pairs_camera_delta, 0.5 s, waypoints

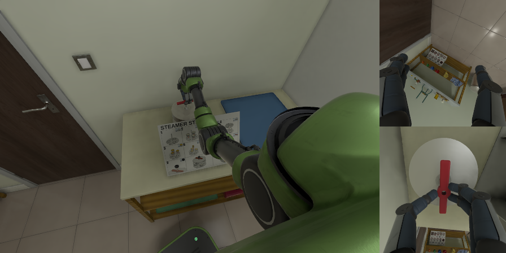R -25 -159 987, 0 62 79, 45 70 -55, 18, tips 0 -17 145, 12 18 146, -12 16 146. L -760 416 561, -53 31 79, 31 94 -16, 126, tips 0 75 145, 12 -74 147, -12 -74 147. Base. Head -33 51. Camera 869, 0 -62 -78

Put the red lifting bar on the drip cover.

R: position x=+2 y=+7 z=+10 rotation rx=-0.6 ry=-0.4 rz=-2.3 grip=-15 thumb thumb_x=+0 thumb_y=+8 thumb_z=-3 index index_x=+0 index_y=-9 index_z=-3 middle middle_x=+0 middle_y=-6 middle_z=-2 | L: position x=+0 y=+0 z=+0 rotation rx=+0.0 ry=+0.0 rz=+0.0 | base forward=+0 left=+0 turn_left=+0.0 | head pan=-0.2 tilt=+0.0
